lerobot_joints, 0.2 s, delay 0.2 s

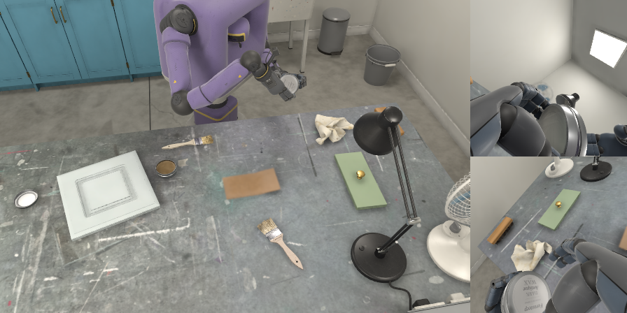R joints 46 42 -28 117 68 -86 100, 477 -163 1148, -8 84 -54, 76 -30 -57, 83, tips 17 -16 101, 26 97 103, 7 97 103. L joints 15 -2 -44 93 71 12 23, 472 -103 1110, 30 -92 25, -91 -35 -20, 70, tips 17 6 106, 26 -80 107, 7 -80 107. Torso joints 439. Camera 1020 -1233 2010, -40 56 -73, 81 58 -1
{"right_j1.pos": 46.1, "right_j2.pos": 41.8, "right_j3.pos": -28.5, "right_j4.pos": 116.5, "right_j5.pos": 68.4, "right_j6.pos": -85.9, "right_j7.pos": 100.3, "right_grip.pos": 100, "right_thumb_x.pos": 16.7, "right_thumb_y.pos": -15.8, "right_thumb_z.pos": 101.4, "right_index_x.pos": 26.3, "right_index_y.pos": 96.9, "right_index_z.pos": 103.5, "right_middle_x.pos": 7.2, "right_middle_y.pos": 96.9, "right_middle_z.pos": 103.5, "left_j1.pos": 15.4, "left_j2.pos": -2.2, "left_j3.pos": -43.7, "left_j4.pos": 93.0, "left_j5.pos": 71.0, "left_j6.pos": 12.2, "left_j7.pos": 22.5, "left_grip.pos": 84, "left_thumb_x.pos": 16.7, "left_thumb_y.pos": 5.6, "left_thumb_z.pos": 105.6, "left_index_x.pos": 26.3, "left_index_y.pos": -79.7, "left_index_z.pos": 106.9, "left_middle_x.pos": 7.2, "left_middle_y.pos": -79.8, "left_middle_z.pos": 106.9, "t1.pos": 438.9}

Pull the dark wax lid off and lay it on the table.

{"right_j1.pos": 45.6, "right_j2.pos": 39.5, "right_j3.pos": -30.7, "right_j4.pos": 117.6, "right_j5.pos": 65.2, "right_j6.pos": -85.4, "right_j7.pos": 102.5, "right_grip.pos": 100, "right_thumb_x.pos": 16.8, "right_thumb_y.pos": -16.1, "right_thumb_z.pos": 101.0, "right_index_x.pos": 26.3, "right_index_y.pos": 97.2, "right_index_z.pos": 103.4, "right_middle_x.pos": 7.2, "right_middle_y.pos": 97.2, "right_middle_z.pos": 103.4, "left_j1.pos": 15.4, "left_j2.pos": -2.2, "left_j3.pos": -43.7, "left_j4.pos": 93.1, "left_j5.pos": 71.0, "left_j6.pos": 12.2, "left_j7.pos": 22.5, "left_grip.pos": 66, "left_thumb_x.pos": 18.9, "left_thumb_y.pos": -53.4, "left_thumb_z.pos": 97.7, "left_index_x.pos": 26.3, "left_index_y.pos": -38.0, "left_index_z.pos": 93.6, "left_middle_x.pos": 7.2, "left_middle_y.pos": -54.1, "left_middle_z.pos": 102.6, "t1.pos": 439.0}
